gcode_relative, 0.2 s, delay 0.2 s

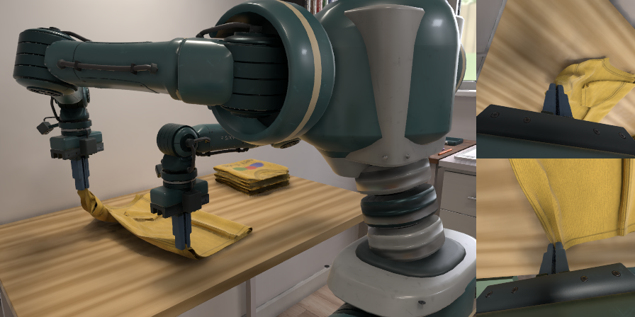R 298 198 849, 0 1 -100, 13 -99 -1, 3. L 583 291 928, 1 1 -100, 38 -92 -1, 3. Base. Camera -305 561 1186, 74 -63 -23, -65 -76 -2

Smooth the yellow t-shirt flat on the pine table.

T1 G91 G1 X0.1 Y-5.8 Z2.6 A0.0 B0.0 C0.0 S4.6
T2 G91 G1 X1.8 Y-17.0 Z7.4 A-0.2 B0.0 C-3.4 S4.3
